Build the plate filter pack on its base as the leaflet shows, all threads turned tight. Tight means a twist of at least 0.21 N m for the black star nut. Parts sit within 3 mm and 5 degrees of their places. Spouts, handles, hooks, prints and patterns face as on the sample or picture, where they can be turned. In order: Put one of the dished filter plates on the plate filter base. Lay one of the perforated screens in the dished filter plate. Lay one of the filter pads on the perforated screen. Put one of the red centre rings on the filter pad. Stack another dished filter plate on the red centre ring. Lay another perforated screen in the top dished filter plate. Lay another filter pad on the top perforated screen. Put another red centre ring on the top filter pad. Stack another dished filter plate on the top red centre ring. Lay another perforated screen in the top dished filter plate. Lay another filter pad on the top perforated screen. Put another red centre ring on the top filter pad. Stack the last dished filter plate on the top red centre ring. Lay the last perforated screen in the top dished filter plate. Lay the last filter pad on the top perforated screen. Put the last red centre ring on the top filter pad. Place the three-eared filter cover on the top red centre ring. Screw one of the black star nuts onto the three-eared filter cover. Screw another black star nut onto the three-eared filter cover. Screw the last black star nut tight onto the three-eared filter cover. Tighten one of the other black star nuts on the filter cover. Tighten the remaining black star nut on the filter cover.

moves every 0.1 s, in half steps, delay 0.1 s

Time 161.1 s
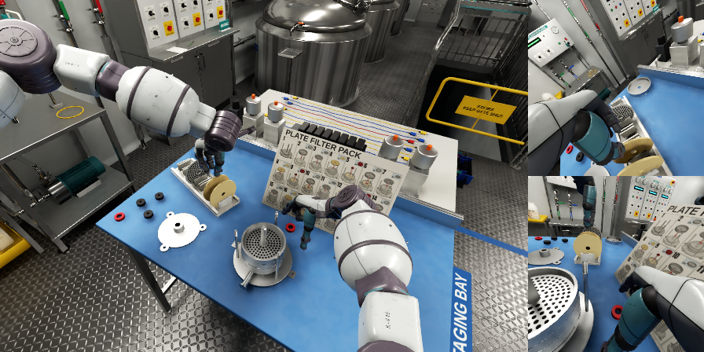C543 R528684383465593487464500593087t523485651i522630652m508556600e539609260 L458656422500600501569500428020t521462654i530422654m506422655e372556397

hold
Rt500509501i500496501 L500508500t500499500i500499501
Rt500512502i500494502m500500499 L500522500500502500500t500495499i500501500m500502500e499524511
Rt500513501i500492501 L500536500t500499500i500501500m500501500e499546520
Rt499511500i499493500 L501542503i500502500m500501500e497550521
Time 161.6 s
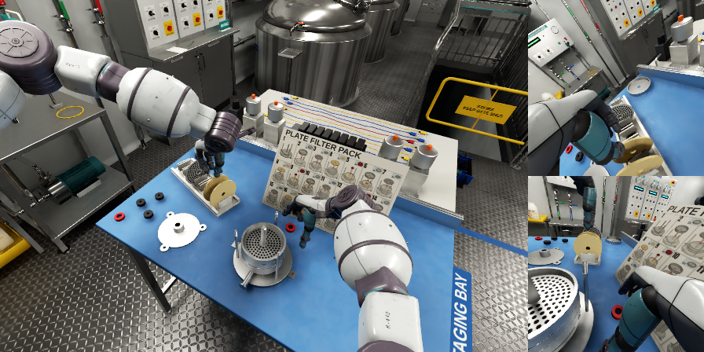C543 R528684383465593487464500593074t522494653i522624655m508554593e539609260 L458657422500600501569500427019t521461653i530421655m506422655e372558398

Rt499511500i499491500 L501538503t500501500e501534512
Rt500510500i500491500 L499530502
Rt501509497i500490500 L498516499500500500500
Rt501510490i500491498 L499508497
Rt502510485i500491493 L500502500
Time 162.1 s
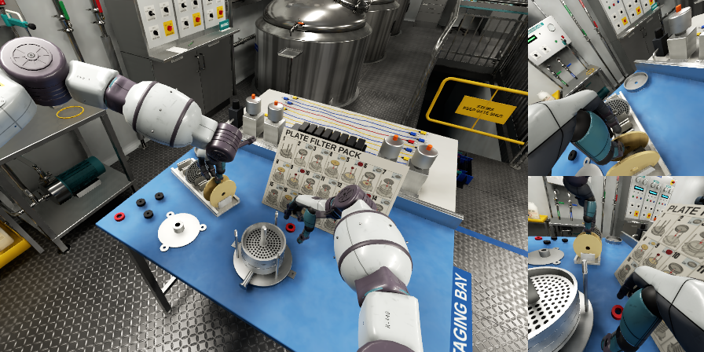C543 R528684383465593487464500593051t522511653i522610655m508554593e539609260 L458665422500600500569500427017t521461653i530423655m506423655e372566400

Rt502509485i502491488
Rt502505490i503491484
Rt501505494i502492489
Rt500508496i499498505m500500499
Rt500501499i500501500m500501500
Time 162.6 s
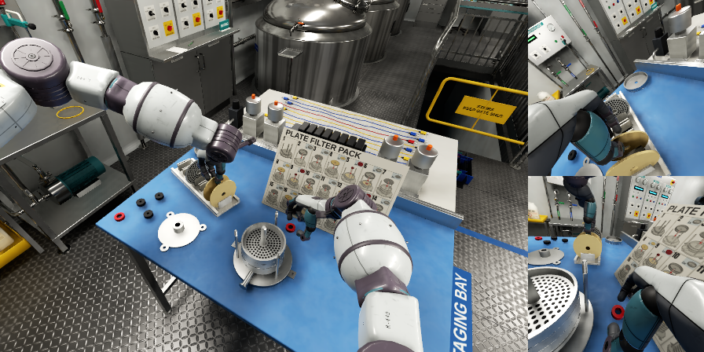C543 R528684383465593487464500593029t525524635i524593638m508554593e539609260 L458666422500600500569500427017t521461653i530423655m506423655e372566400

Ri500499497
Rt500501502i501494495m500500499
Rt500509499i501489496m500499496
Rt501514497i502486495
Rt500497499i499506500m500500502 Li500501500m500501500
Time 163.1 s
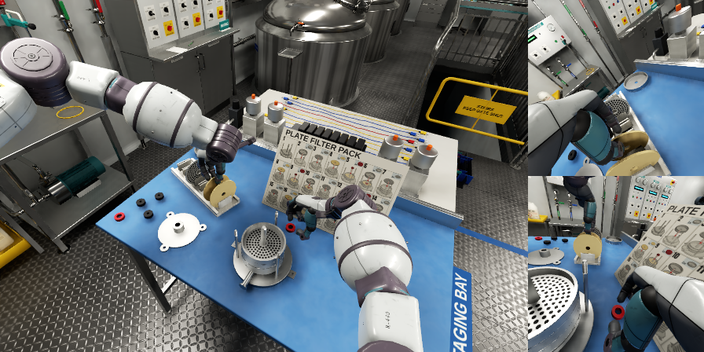C543 R528684383465593487464500593022t524529634i525588638m508554591e539609260 L458666422500600500569500427017t521461653i530423655m506423655e372566400

Ri499508499 Lt500496500i500505500m500504500
Rt499494501i499505500 Li500506500m500505500
Rt500496501i500502499 Lt500496500i500506500m500505500
Rt500498500i500501500 Lt500496500i500506500m500505500
Lt500496500i500506500m500505500
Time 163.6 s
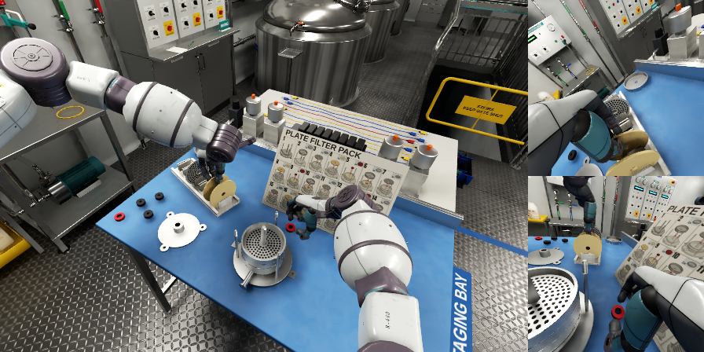C543 R528684383465593487464500593023t524528633i525589635m508554593e539609260 L458666422500600500569500427008t522457653i530429655m506428655e372566400

Lt500496500i500506500m500505500
Lt500499500i500502499m500501500
Lt500495498i500504498m500501499
Lt501490496i500506497m500502498
L500500500t501488496i500508497m500503498
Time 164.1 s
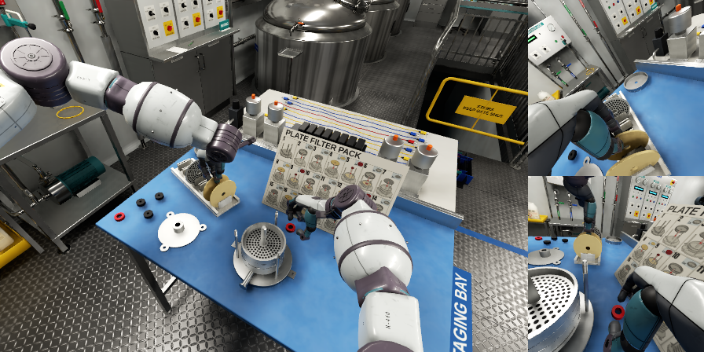C543 R528684383465593487464500593026t524526633i525590635m508554593e539609260 L458666422500600500569500427001t521455653i530433655m506432655e372566400

L500486500
L500468500i500508497
L500448500498500499500
L499438502496500498500e482468496
L497420507486502491500e460460501
